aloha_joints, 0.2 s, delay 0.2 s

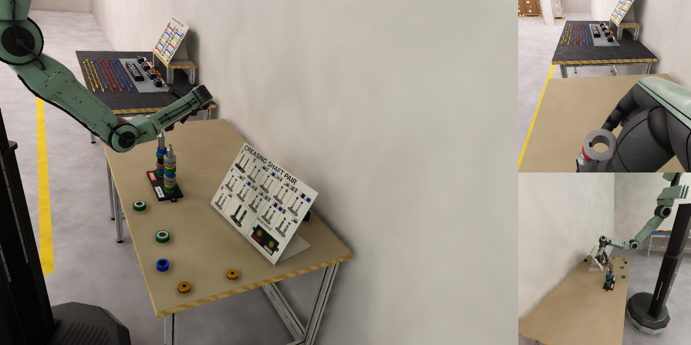R joints -54 33 75 46 -95 -24, 276 577 269, -52 -8 -85, -14 99 0, 26, tips 19 24 149, 19 86 150, 8 53 76, -14 51 68. Torso joints 787. Base. Camera 743 -841 947, -4 86 -51, 98 12 13
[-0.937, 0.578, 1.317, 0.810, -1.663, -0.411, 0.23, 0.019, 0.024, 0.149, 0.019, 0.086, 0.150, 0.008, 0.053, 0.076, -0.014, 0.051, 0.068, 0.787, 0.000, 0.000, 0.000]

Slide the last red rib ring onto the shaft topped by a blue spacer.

[-0.968, 0.517, 1.361, 0.799, -1.625, -0.395, 0.10, 0.022, 0.048, 0.143, 0.023, 0.062, 0.144, 0.008, 0.053, 0.076, -0.014, 0.051, 0.068, 0.787, 0.000, 0.000, 0.000]
